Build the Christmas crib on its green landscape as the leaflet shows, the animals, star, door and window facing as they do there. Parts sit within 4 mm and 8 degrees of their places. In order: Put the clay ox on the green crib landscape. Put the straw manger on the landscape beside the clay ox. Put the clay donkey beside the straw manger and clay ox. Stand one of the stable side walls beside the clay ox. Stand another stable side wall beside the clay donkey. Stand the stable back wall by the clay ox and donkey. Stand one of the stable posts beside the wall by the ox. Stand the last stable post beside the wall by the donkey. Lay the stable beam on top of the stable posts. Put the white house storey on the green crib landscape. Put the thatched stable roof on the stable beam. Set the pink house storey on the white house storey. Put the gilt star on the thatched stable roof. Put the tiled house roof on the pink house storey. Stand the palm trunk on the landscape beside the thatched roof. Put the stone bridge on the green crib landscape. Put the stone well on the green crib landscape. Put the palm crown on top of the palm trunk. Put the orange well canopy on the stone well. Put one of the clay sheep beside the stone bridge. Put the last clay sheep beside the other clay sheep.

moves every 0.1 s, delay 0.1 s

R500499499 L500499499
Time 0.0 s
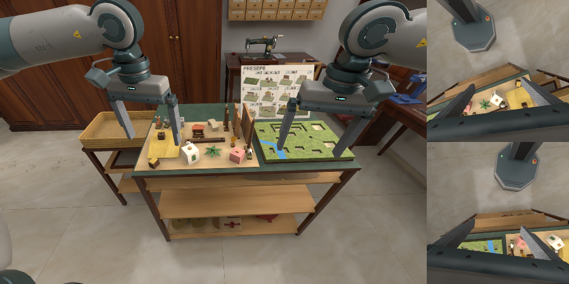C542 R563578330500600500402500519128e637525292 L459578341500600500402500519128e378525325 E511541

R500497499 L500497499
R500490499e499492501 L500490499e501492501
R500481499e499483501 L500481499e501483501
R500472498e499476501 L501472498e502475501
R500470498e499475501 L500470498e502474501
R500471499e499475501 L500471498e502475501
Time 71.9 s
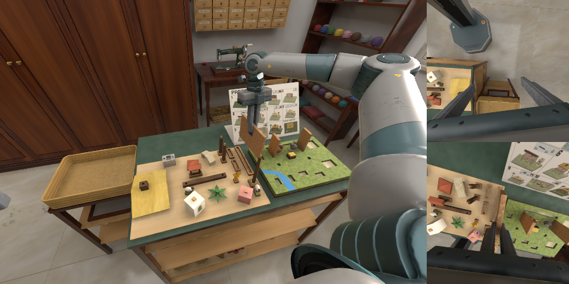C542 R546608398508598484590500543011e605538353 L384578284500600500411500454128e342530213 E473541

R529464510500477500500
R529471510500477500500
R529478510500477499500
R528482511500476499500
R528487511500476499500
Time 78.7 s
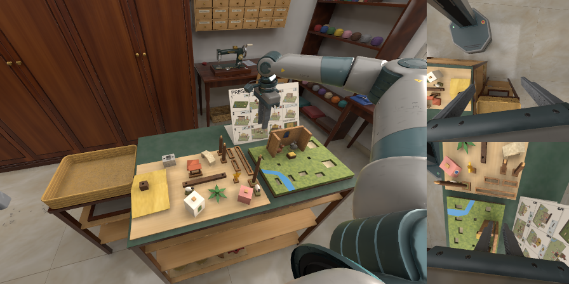C542 R551614405509600502474500597028e611540350 L384578284500600500411500454128e342530213 E473541

R433505478499500505500
R433509479499500505500e464499520
R435515479498500505500e461500520
R439519481
R453524484499500503500
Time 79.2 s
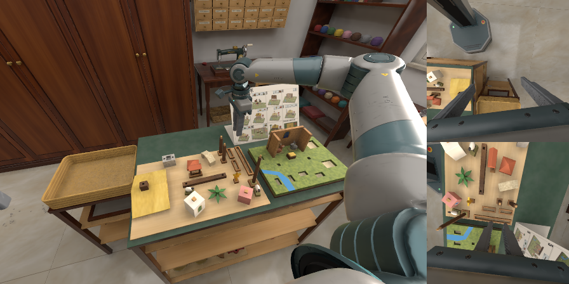C542 R522619397503600500474500597028e596540358 L384578284500600500411500454128e342530213 E473541

R468524489500500503500
R485517494
hold
R499501499
R500499499
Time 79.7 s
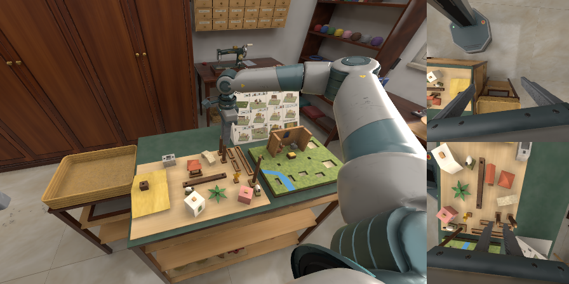C542 R514626394501600500474500597028e591543360 L384578284500600500411500454128e342530213 E473541

hold
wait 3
R502500500
hold
hold
hold
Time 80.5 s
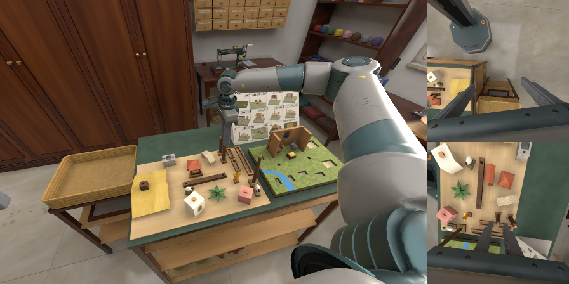C542 R514626394501600500474500597028e591543360 L384578284500600500411500454128e342530213 E473541

R501509499
R501520499
R501530499
R501532499
R500529499
R501522499
